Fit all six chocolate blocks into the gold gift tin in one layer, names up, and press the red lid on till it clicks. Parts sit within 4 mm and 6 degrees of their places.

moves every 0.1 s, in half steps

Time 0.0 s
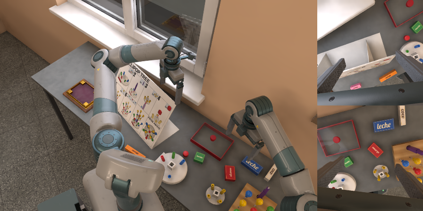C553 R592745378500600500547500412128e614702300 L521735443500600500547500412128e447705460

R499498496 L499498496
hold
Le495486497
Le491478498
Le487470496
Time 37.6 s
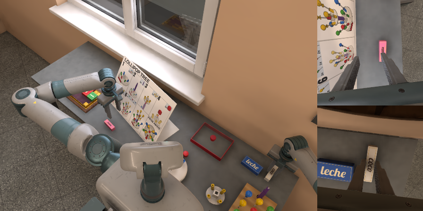C553 R645799373500600500574500433021e657723288 L450782446500600500435500424054e372715411

R480440494
R459430490
R425428484
R398434480
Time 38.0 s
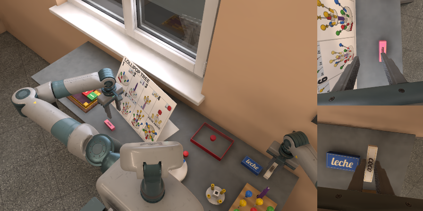C553 R639788371501600501574500433021e658718288 L450782446500600500435500424054e372715411

R375450476
R364468472
R360488471
R362504473e490506551
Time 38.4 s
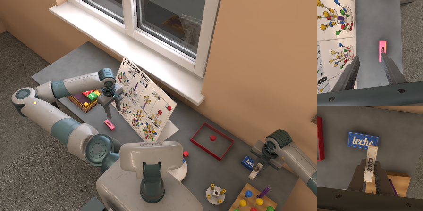C553 R621782368501600501574500433021e657717292 L450782446500600500435500424054e372715411

R379528475e488522549
R400546479e486534544
R434556485e487542529
R464554491
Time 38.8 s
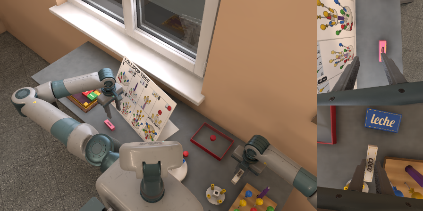C553 R601787364501600500574500433021e655721299 L450782446500600500435500424054e372715411

R485536495
hold
R497504496
hold
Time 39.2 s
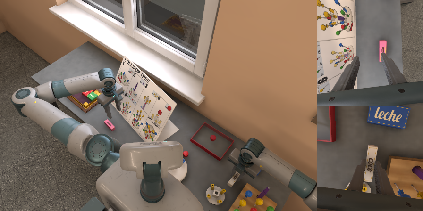C553 R598793363500600500574500433021e654724300 L450782446500600500435500424054e372715411

hold
hold
R502512498
R502526500
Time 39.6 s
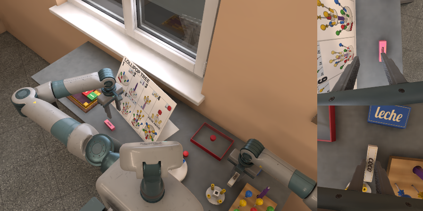C553 R598793363500600500574500433021e654725300 L450782446500600500435500424054e372715411

R502532498
R500528498
R500518498
R500512498
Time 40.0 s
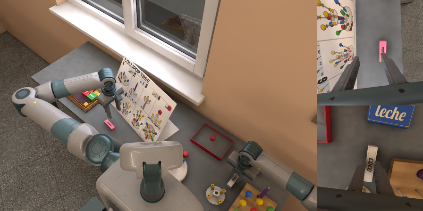C553 R598798364500600500574500433021e654728299 L450782446500600500435500424054e372715411

hold
hold
hold
R500500498500500500514
